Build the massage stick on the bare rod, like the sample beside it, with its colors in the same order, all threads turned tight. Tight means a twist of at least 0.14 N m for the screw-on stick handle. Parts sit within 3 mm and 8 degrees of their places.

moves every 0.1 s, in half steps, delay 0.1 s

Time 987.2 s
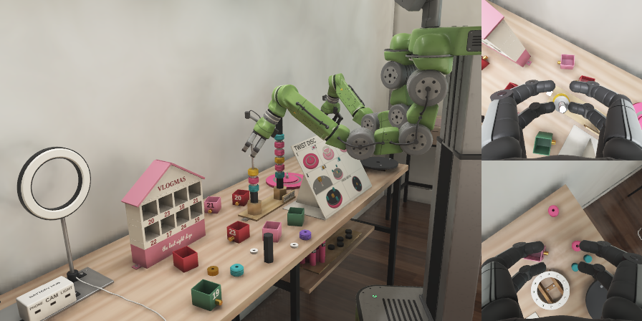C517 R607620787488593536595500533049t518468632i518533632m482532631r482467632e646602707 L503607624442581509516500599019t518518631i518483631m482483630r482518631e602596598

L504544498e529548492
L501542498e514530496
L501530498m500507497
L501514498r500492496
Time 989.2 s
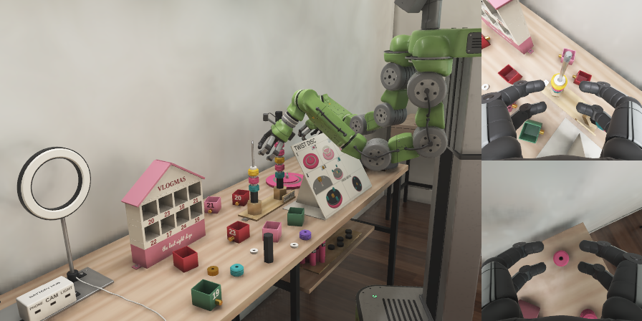C517 R587645820476586545588500548049t518468632i518533632m482532631r482467632e638606725 L518607623439579508498488599046t518531631i518469631m482469630r482531630e614604596

R495532503 L550498476524452473500
R498516499 L540508463521450473500
L534516448518450474500
L529526431516450477500
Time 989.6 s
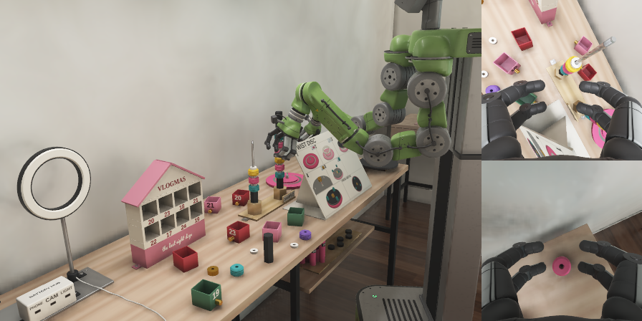C517 R586651822475585546588500548049t518468632i518533632m482532631r482467632e637607725 L528608617453588503461476589046t518531631i518469631m482469630r482531630e615600595

L525534417515448478500
L522544405512448479500
L521550397509446479500
Re499502502 L523556393507446478500e510500472
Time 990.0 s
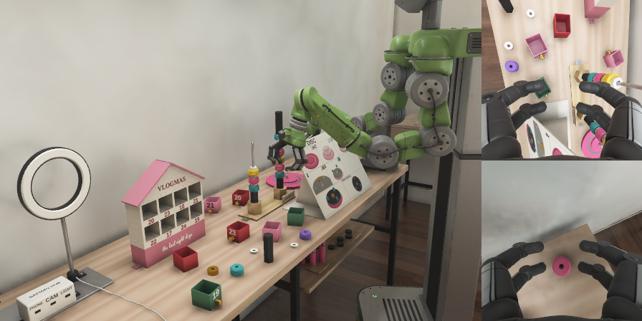C517 R586651822475585546588500548049t518468632i518533632m482532631r482467632e637607725 L534616599468595497427477565046t518531631i518469631m482469630r482531630e616600590

L528558394506446479500e511502470
L534562399504446482500e513510474
L539564403501446483500e513514477
Re499502502 L541564410498448483500e516508482
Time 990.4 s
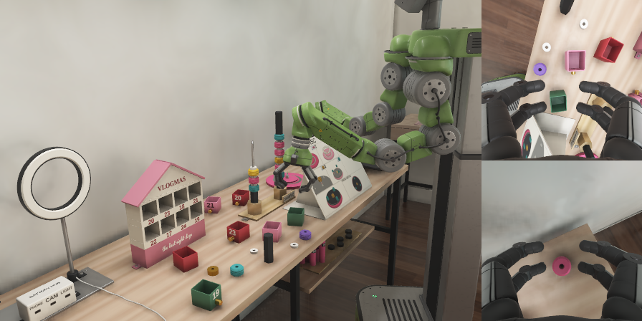C517 R586652822475585546588500548049t518468632i518533632m482532631r482467632e637608725 L540629577484598492405487529046t518531631i518469631m482469630r482531630e619601583

L543562417496450486500e515508484
L540554430494456488500e513512490
Re499494502 L533544442495464491500e505516491
L524530460495474493500
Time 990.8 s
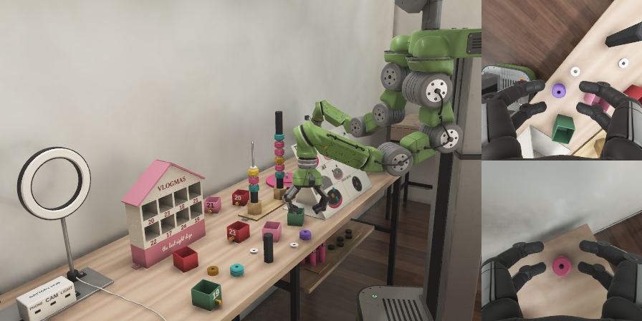C517 R586651822475585546588500548049t518468632i518533632m482532631r482467632e637608725 L550643559499599487400498492046t518531631i518469631m482469630r482531630e623604579

L515520474497484495500
L510510485
L505502494500498500500
hold
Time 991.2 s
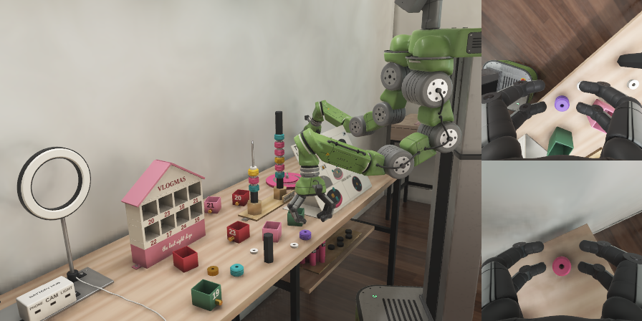C517 R586651822475585546588500548049t518468632i518533632m482532631r482467632e637607725 L552646556503599485401500485046t518531631i518469631m482469630r482531630e623605579

hold
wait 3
L500500500
hold
hold
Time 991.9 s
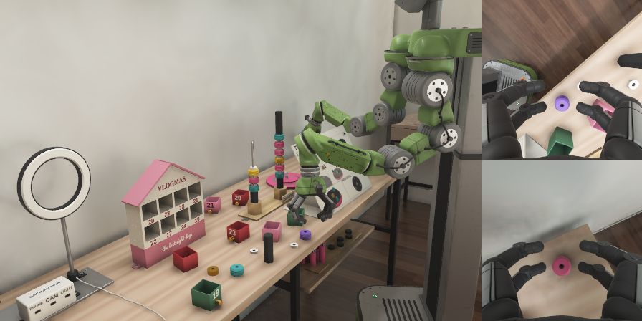C517 R586651822475585546588500548049t518468632i518533632m482532631r482467632e637607725 L552645556502599485401500484046t518531631i518469631m482469630r482531630e623605579

R502514494
R503532490
R503548490
R502550494
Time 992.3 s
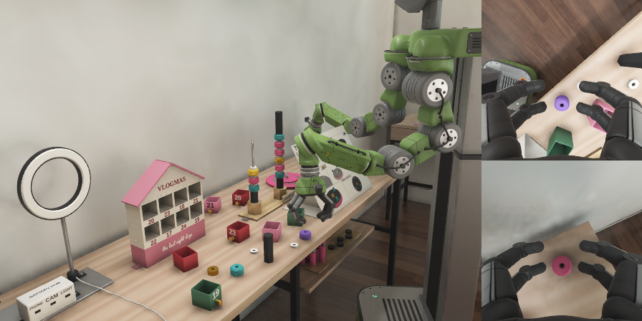C517 R586655821475585546588500548049t518468632i518533632m482532631r482467632e638609724 L552646556502599485401500484046t518531631i518469631m482469630r482531630e623606579

R502540497
R502526497
R501510498
hold
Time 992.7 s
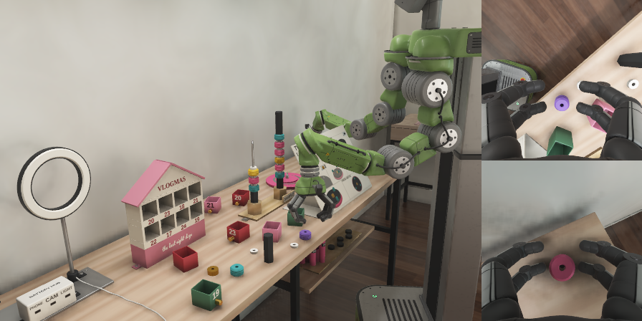C517 R586664821475585546588500548049t518468632i518533632m482532631r482467632e638611724 L552646556502599485401500484046t518531631i518469631m482469630r482531630e623606579

hold
hold
Rt500504499i500495499m500495500r500505499
hold
hold
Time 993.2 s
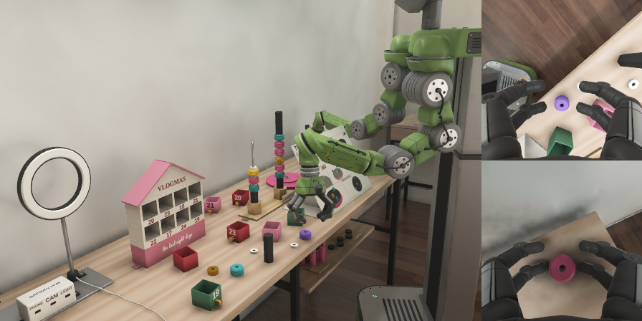C517 R586664821475585546588500548043t518471631i518529631m482529631r482470631e638611724 L552646556502599485401500484046t518531631i518469631m482469630r482531630e623606579

Rt500505500i500495500m500496500r500505500
Rt500503499i500497499m500497499r500503499
Rt500502500i500498500r500502500
Rt500500499i500498499m500497499r500502499
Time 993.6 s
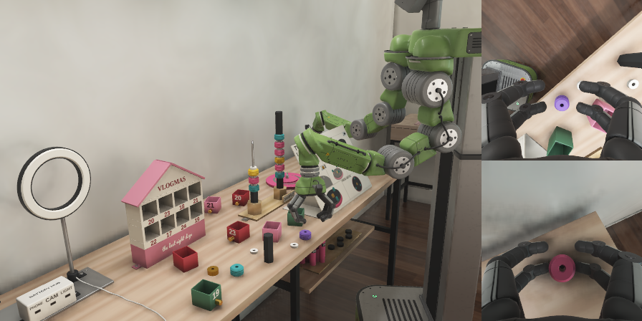C517 R586664821475585546588500548035t518475630i518526630m482527631r482473631e638611724 L552646556502599485401500484046t518531631i518469631m482469630r482531630e623606579

Rt500502499i500495498m500494498r500506498
Rt500504498i500492497m500491496r500509496
hold
R502492497t500499501i500503502m500499500r500501500
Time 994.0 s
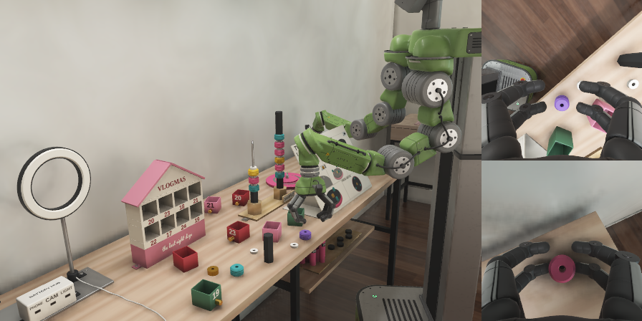C517 R586664821475585546588500548027t518477629i518520628m482525630r482475630e638611724 L552646556502599485401500484046t518531631i518469631m482469630r482531630e623606579

R502484497r500501501
R502472497
R502460494499498502500t500499501m500498500
R506442482497496500500r500503500
